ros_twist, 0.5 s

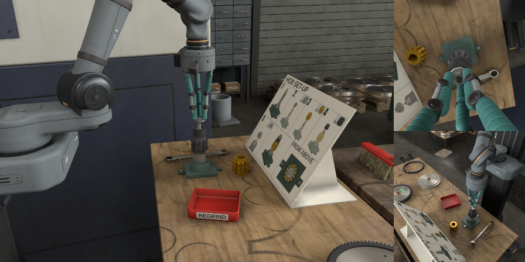R 509 202 195, 0 0 -100, -90 -44 0, 18. Base. Camera 352 -818 538, 13 92 -36, 99 -15 -2

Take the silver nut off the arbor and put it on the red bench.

twist: {linear: {x: 0.070, y: -0.120, z: 0.017}, angular: {x: 0.00, y: -0.01, z: -0.21}}
gripper: {position: 0.008}
cmd_vel: {linear: {x: 0.000, y: 0.000}, angular: {z: 0.000}}
